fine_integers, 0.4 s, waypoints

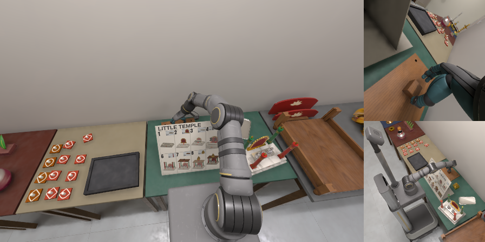R 577 99 63, 11 -10 -99, -7 99 -11, 50, tips 13 8 105, 18 71 106, 3 70 105. Base. Camera 16 150 789, 62 -7 -78, -12 -99 0
57718,9937,6324,-1217,30272,-1546,4977,1308,822,10462,1772,7070,10565,349,7048,10522,0,0,0

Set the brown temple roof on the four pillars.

57729,9849,3167,-1216,30269,-1549,3806,1311,1328,10461,1771,6516,10566,351,6299,10525,0,-18,-1
